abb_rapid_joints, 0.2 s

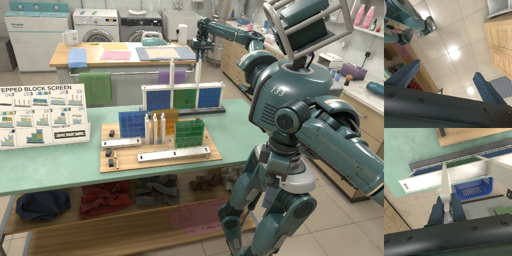R joints 75 117 -71 74 -90 92 -135, 138 -756 349, 1 -13 -99, 100 3 0, 15. L joints 124 89 -94 144 -65 106 -156, 238 302 373, 0 -1 -100, 57 82 -1, 110. Torso joints 482. Base. Camera 588 738 855, -24 -81 -53, -97 24 7
T_ROB_R: MoveAbsJ [74.5,117.4,-70.8,73.5,-90.1,91.6,-134.8], vmax, fine, tool0;
T_ROB_R: g_MoveTo 15.2;
T_ROB_L: MoveAbsJ [123.5,88.6,-94.5,143.7,-65.2,105.7,-155.9], vmax, fine, tool0;
T_ROB_L: g_MoveTo 110.0;
Set_torso [481.6];
Set_base [0.0,0.0,0.0];

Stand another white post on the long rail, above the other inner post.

T_ROB_R: MoveAbsJ [74.2,116.6,-71.4,69.7,-90.3,90.6,-137.8], vmax, fine, tool0;
T_ROB_R: g_MoveTo 0.2;
T_ROB_L: MoveAbsJ [123.5,88.7,-94.5,143.7,-65.3,105.7,-156.0], vmax, fine, tool0;
Set_base [0.2,0.0,0.0];
